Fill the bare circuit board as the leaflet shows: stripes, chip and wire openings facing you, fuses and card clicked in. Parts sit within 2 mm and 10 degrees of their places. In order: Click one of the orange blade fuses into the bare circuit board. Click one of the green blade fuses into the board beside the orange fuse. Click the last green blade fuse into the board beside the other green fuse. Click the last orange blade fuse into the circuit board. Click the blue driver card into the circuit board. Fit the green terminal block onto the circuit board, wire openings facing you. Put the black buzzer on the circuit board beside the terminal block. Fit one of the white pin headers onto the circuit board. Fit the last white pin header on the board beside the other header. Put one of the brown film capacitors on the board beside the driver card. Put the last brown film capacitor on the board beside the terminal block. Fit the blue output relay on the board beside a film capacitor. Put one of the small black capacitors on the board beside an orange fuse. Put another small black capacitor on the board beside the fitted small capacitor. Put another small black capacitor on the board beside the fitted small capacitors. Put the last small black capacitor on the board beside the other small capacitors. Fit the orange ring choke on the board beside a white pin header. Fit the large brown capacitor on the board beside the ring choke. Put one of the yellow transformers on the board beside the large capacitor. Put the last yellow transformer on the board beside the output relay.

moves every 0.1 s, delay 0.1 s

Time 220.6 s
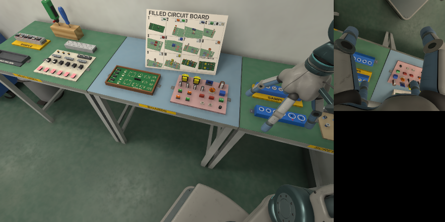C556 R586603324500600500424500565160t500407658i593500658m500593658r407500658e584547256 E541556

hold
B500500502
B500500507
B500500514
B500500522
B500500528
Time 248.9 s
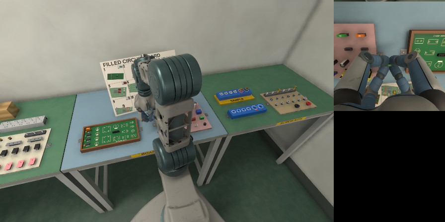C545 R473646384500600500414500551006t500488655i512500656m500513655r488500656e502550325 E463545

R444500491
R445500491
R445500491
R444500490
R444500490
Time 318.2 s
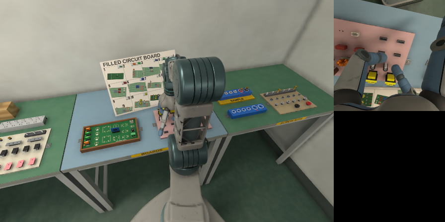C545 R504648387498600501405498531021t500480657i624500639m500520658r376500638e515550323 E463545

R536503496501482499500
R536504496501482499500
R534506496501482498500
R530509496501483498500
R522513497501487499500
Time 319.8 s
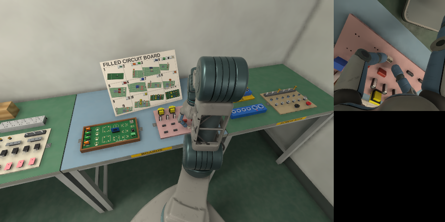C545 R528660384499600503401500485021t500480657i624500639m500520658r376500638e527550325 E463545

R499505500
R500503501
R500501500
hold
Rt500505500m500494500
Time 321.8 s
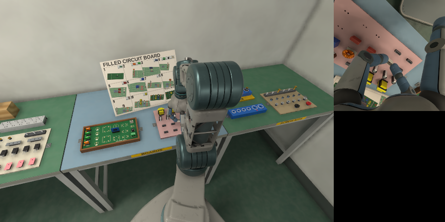C545 R512649384499600503401500485012t500484658i614500647m500515658r391500650e522550319 E463545

R449498501
R449500501
R449500501
R448500501
R449501501
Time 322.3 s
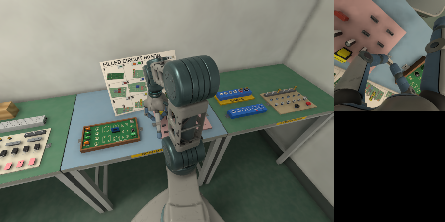C545 R484648385500600503401500486012t500484658i614500647m500515658r392500651e511550323 E463545

R449503502
R450505502
R455509501
R462513501
R475518501
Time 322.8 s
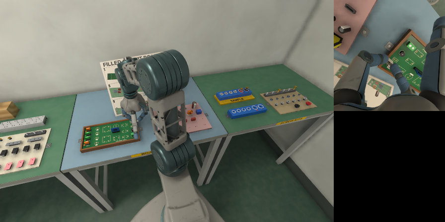C545 R459651386500600503401500485012t500484658i614500647m500515658r392500651e497551331 E463545

R487520500
R496515500
R499509500
hold
R501502500
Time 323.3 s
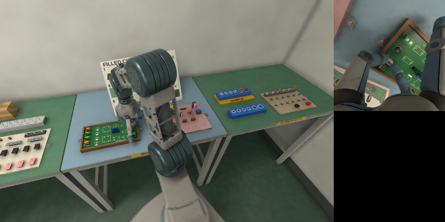C545 R453658386500600503401500485012t500484658i614500647m500515658r392500651e490553336 E463545

hold
hold
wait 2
R499500499500499499500
R499501499
R499502500500499499500
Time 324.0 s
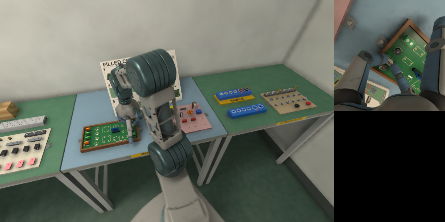C545 R453659386500600503401501485012t500484658i614500647m500515658r392500651e490553336 E463545

R500503500
R500504500
R500503500
hold
hold
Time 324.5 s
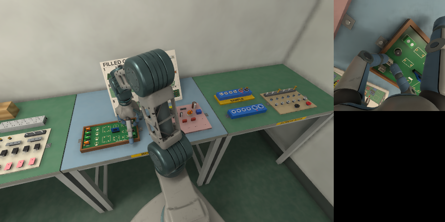C545 R453660386501600503401501484012t500484658i614500647m500515658r392500651e489554337 E463545

Rt500504498m500496498r501500500
Rt500501499m500499499r501500500
Rt500499500m500501500r499500500
Rt500496500m500503500r499500500
hold
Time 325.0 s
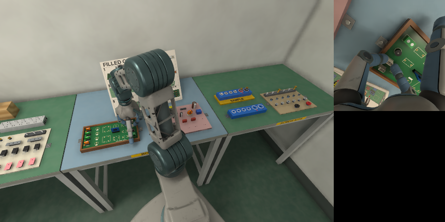C545 R453660386501600503401501484014t500483658i614500647m500516658r392500651e489554337 E463545

hold
R500499500
R500495500t500498501
R501489500
R504484500500504500500t500501500i504500496r493500495
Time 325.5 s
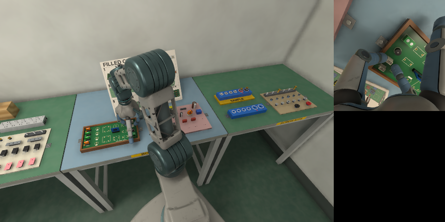C545 R453659386501600503401501484019t500480658i614500647m500519658r392500651e489553336 E463545

R508481501500508500500i510500491m500498499r484500487
R516483503500512500500t500505498i508500493m500493497r488500490
R524486503499515501500t500501500i506500494m500499500r490500491
R530490503499518501500t500503499i502500498m500495498r497500498
R532493504499519501500t500500501i502500498m500502501
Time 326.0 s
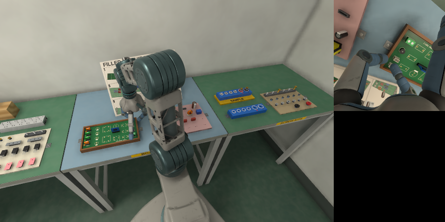C545 R461650387500600503400500504013t500483657i623500639m500515657r378500639e495551332 E463545

R533496504499519500500i501500499r499500499
R534498505499519500500r499500499
R533498505499519500500
R533499504499519501500
R534500504499518501500
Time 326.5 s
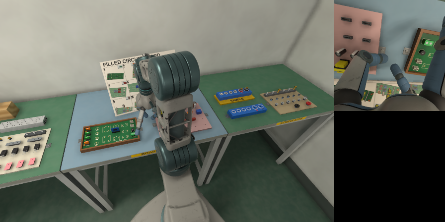C545 R479648389500600501408499538014t500483658i624500638m500516657r376500638e503551329 E463545

R534500504499518500500
R533500504499519500500
R533500504500519500500
R534500504500519500500
R534500504499519501500
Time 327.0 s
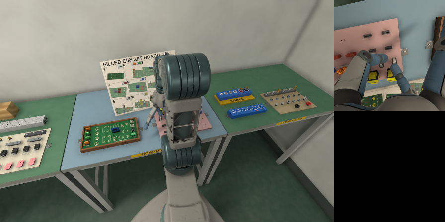C545 R497649391499600500426499568014t500483658i624500638m500516657r376500638e509550328 E463545

R533501504499518501500
R534501505499518500500
R533502505499519500500
R533503504499519500500
R531505504500517500500
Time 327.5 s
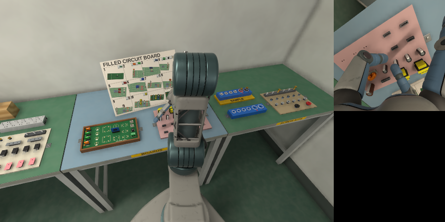C545 R514649393497600499454500589014t500483658i624500638m500516657r376500638e514550330 E463545

R526507503500515500500
R518511502500512500500
R511513502500508500500
R505512500500504500500
R501509500
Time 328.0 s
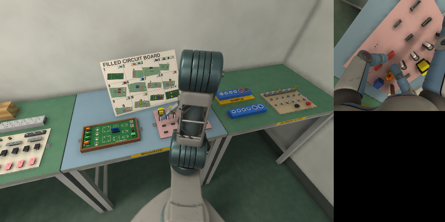C545 R525654395497600499475500597014t500483658i624500638m500516657r376500638e518551334 E463545

hold
hold
R500500500
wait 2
R500505500
R500510500
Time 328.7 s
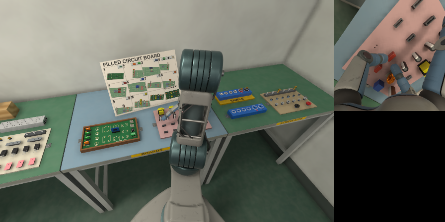C545 R525656395497600499475500597014t500483658i624500638m500516657r376500638e519551335 E463545

R500511500
R500510500
R500507500
hold
hold
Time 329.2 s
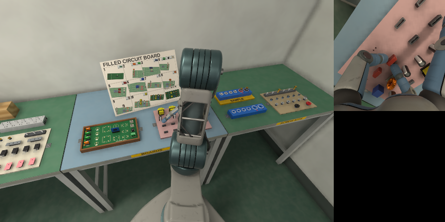C545 R525661395497600499475500597014t500483658i624500638m500516657r376500638e519552338 E463545

R500500500t500506500m500495500
hold
Rt500506500m500495500
Rt500502499m500498499
Rt500504497i498500502m500493496r503500503
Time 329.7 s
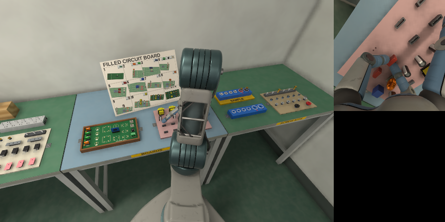C545 R525661395497600499475500597008t500487659i624500638m500514658r376500638e519552338 E463545

Rt500506496i495500505m500490494r507500506
R500499500i493500506
R500494500t500507497i493500505m500490495r507500505
R499488500i493500505r507500505
R494481499i493500505r507500505
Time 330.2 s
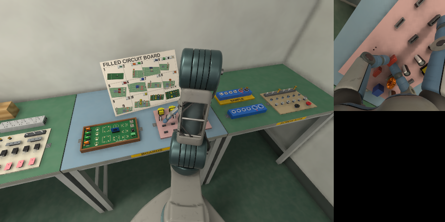C545 R525660395497600499475500597006t500488657i617500644m500513657r384500645e519552338 E463545

R488476497i493500505r507500505
R475476495i493500505r507500505
R462480492i493500505r507500504
R453486490i493500504r507500504e485498484
R449492489i492500504r507500504
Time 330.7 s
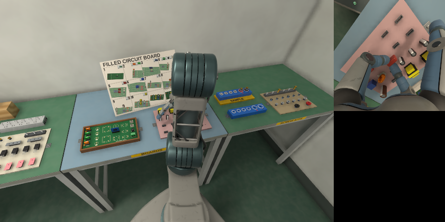C545 R512648392497600500475499597006t500488658i607500651m500513657r394500651e514550329 E463545

R448496489i495500503r507500504
R447499489i494500503
R447500488
R448500488
R447500489
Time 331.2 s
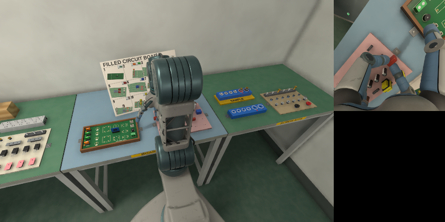C545 R485647386497600499475500597006t500488658i598500656m500513657r402500656e504550324 E463545

R447501489
R447502489
R449504489
R453509490
R460513491
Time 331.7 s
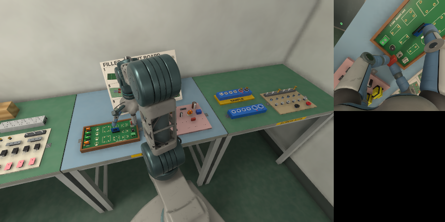C545 R457648380497600499475500597006t500488658i598500656m500513657r402500656e492550324 E463545

R473518494
R486520497
R496516499
R499510500
hold
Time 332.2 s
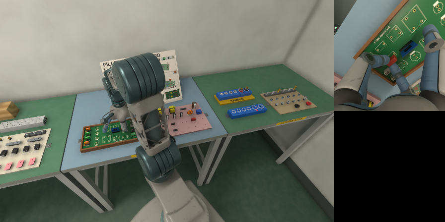C545 R447657378497600499475500597006t500488658i598500656m500513657r402500656e483552329 E463545

hold
hold
hold
R500501500
R501503500501499500500
R501503499
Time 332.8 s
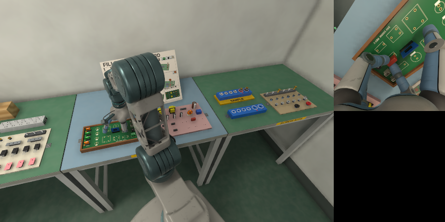C545 R447658378497600499475500597006t500488658i598500656m500513657r402500656e483552329 E463545

R500503500
R500503500
R500503500
R500502500
hold
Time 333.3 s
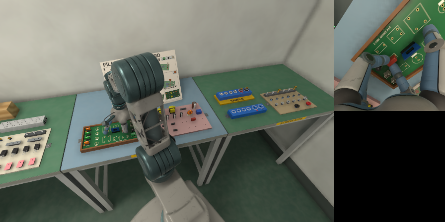C545 R447660378497600500474499597006t500488658i598500656m500513657r402500656e483552330 E463545

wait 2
Rt500503499m500495498
Rt500501500m500501500
Rt500498500m500502500
Rt500496500m500504500
hold
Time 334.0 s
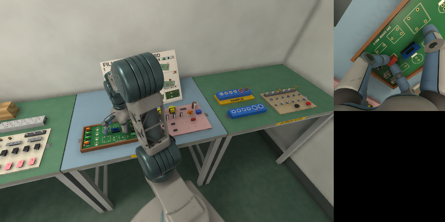C545 R447660378497600500474499597009t500487658i598500656m500515658r402500656e483552330 E463545

Rt500497500i503500498m500501500r497500498
Ri514500492r486500492
Ri518500489r485500491
R500497500i517500489r485500491
R500492500i514500490r487500490
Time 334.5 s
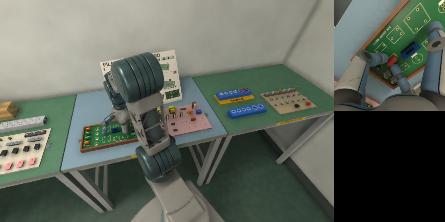C545 R447660378497600500474499597015t500483658i608500650m500517658r392500650e483552330 E463545

R503485500i509500493r489500491
R508478501500500501500i507500494
R519477504r496500496
R533480508500500501500
R544486510501501502500
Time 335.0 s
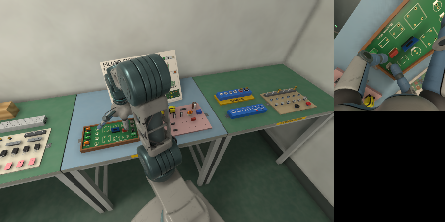C545 R451651378496600501474498597015t500483658i623500639m500517658r377500640e488551325 E463545

R550491511r499500499
R553496511501500501500
R553499511501500501500
R553500511501500502500
R553500511
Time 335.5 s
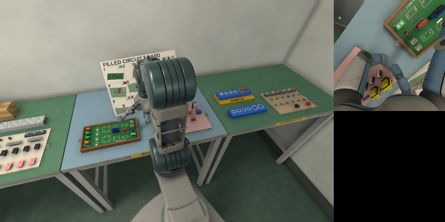C545 R477647384493600503475495597015t500483658i624500638m500517658r376500638e501550321 E463545

R553500512501500501500
R552500512501501501500
R552500512501501501500
R553500512501500502500
R553501511501500502500
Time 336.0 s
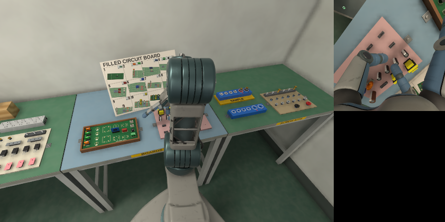C545 R504647390490599504475493597015t500483658i624500638m500517658r376500638e512550323 E463545

R553502511501501501500
R550505511501501501500
R545508510502500501500
R535512508
R522517505501501500500
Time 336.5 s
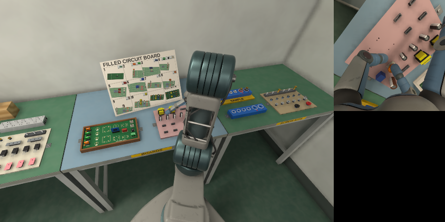C545 R531649396486599506476491597015t500483658i624500638m500517658r376500638e525551331 E463545

R510517502
R503513500
R501507500
hold
hold
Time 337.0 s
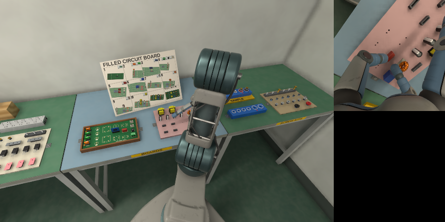C545 R538656398486599507477490597015t500483658i624500638m500517658r376500638e529552336 E463545

hold
R499504500
R499509500500499500500
R499511500
R500510500
R500506500
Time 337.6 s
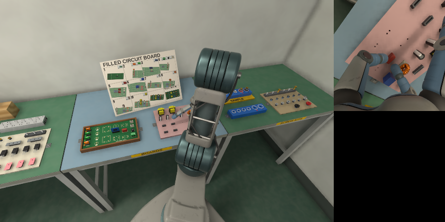C545 R537659398486599507476490596015t500483658i624500638m500517658r376500638e530553338 E463545

R500503500
hold
hold
Rt500506500m500494500
hold
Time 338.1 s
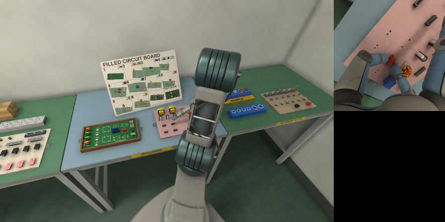C545 R537661398486599507476490596015t500483658i624500638m500517658r376500638e530553339 E463545

Rt500506500m500494500
Rt500502498m500497498
Rt500505496i497500503m500492495r503500503
Rt500507495i493500506m500489493r507500506
R500499500t500507497m500490495
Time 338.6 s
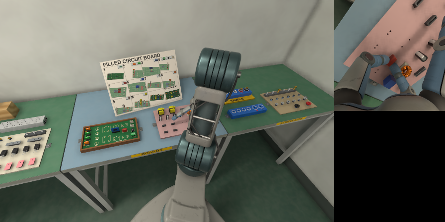C545 R537661398486599507476490596007t500487657i623500639m500513658r377500639e530553339 E463545

R500494500i493500505r507500505
R499488500i493500505r507500505
R495480499i493500505r507500505
R489475497i493500505m500490495r507500505
R476474492i493500505r507500505
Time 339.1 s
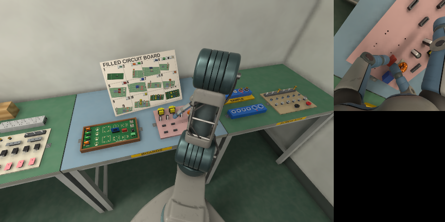C545 R536655397486599507476490596006t500488658i612500647m500513658r388500647e528552336 E463545

R463477488i493500504r507500504
R454484485i493500504r507500504
R450491483i492500504r506500504
R448496483i492500504r507500503
R447499483
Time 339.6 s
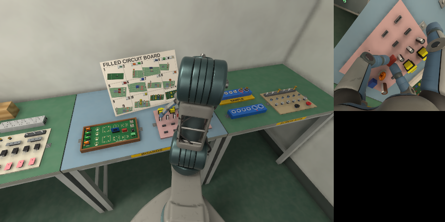C545 R514646390486599507476489596006t500488658i602500654m500513658r397500654e517550323 E463545

R447500483500500501500t500506497r502500501
R448500483r502500501
R448500483e488501487
R447500483
R448500483
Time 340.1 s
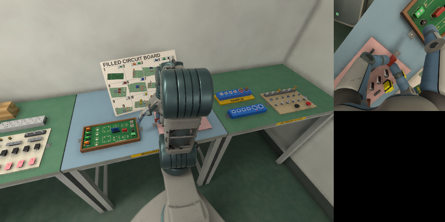C545 R486646381486599508476489597006t500488658i597500656m500513658r402500656e508550313 E463545

R447501483
R448503483
R449505483
R454510485
R461515487
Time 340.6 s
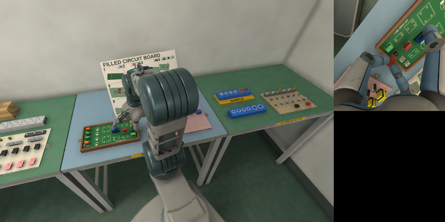C545 R459648372486599507476489597006t500488658i597500656m500513658r403500656e499550311 E463545

R474520492
R487521496
R496517498
R499510499
R500504500
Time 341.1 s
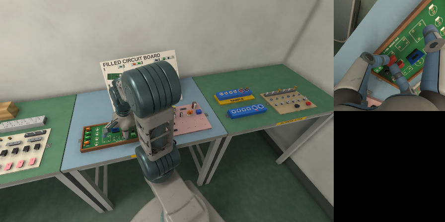C545 R449657369486599507476489597006t500488658i597500656m500513658r403500656e491550316 E463545

hold
hold
hold
R501501500
R501502500
R501503500501500500500
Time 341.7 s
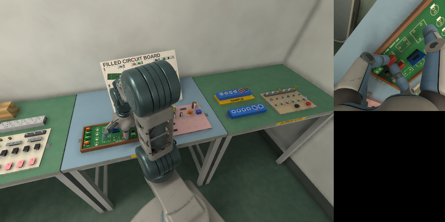C545 R449658369486599507476489596006t500488658i597500656m500513658r403500656e491550317 E463545

R500503500
R499503499
R500504500
hold
hold
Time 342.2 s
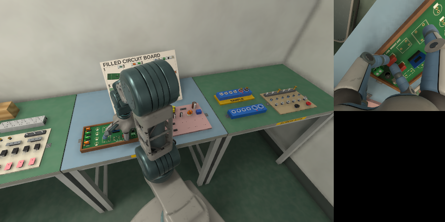C545 R449660369486599508476488596006t500488658i597500656m500513658r403500656e490550317 E463545

R500500500
hold
hold
Rt500503499m500495498
Rt500499500m500499500
Rt500498500m500502500
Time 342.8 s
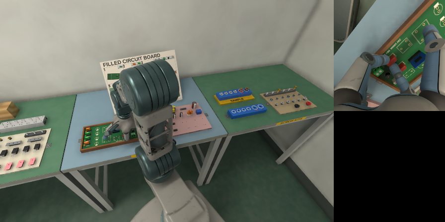C545 R449660369486599508476488596007t500488658i597500656m500513658r403500656e490550317 E463545

Rt500496500m500504500
hold
Ri502500499m500502500r498500499
Ri513500493r486500492
Ri515500492r485500491
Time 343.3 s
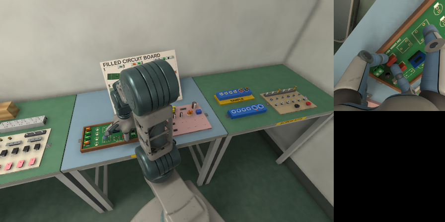C545 R449660369486599508476488596015t500483658i597500656m500517658r402500656e490550317 E463545

R500497500i515500491r485500491
R500492500i514500490r487500491
R503484501i512500490r489500492
R508478503500501500500i509500492r491500493
R518477508500502499500t500495500m500505500r494500495
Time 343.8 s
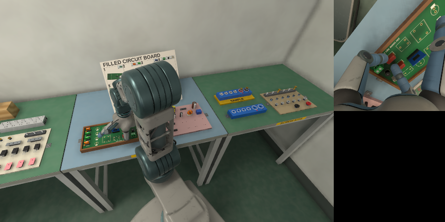C545 R450657369486599508476488596015t500483658i618500643m500517658r382500643e492550315 E463545

R531481514501503499500i503500498
R541486519501503498500
R548491520501503498500
R549496522501503498500
R550499522501503498500
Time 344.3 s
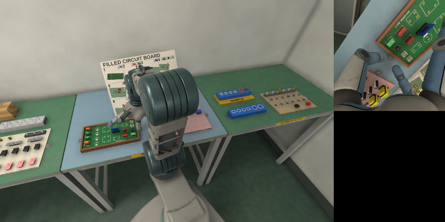C545 R467647377488599511480487597024t500478658i624500638m500522658r376500639e500550311 E463545

R550500522501504498500
R550500522501504498500
R550500522502503498500
R550500522502503498500
R549500522502504498500
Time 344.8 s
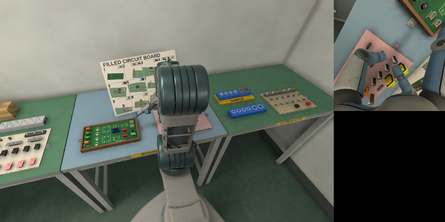C545 R494647388491599513486486598025t500478658i624500638m500522658r376500638e507550316 E463545

R549500522501504498500
R550500522501504498500
R550500522502504498500
R549501522502503498500
R549502522502503498500
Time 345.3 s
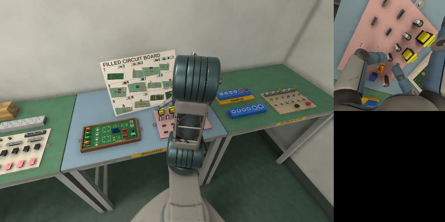C545 R520647400495599516492484598025t500478658i624500638m500522658r376500638e515550326 E463545

R548504520502503498500
R543507518502503498500
R533511515501503499500
R521516510501502499500
R511517505501501499500
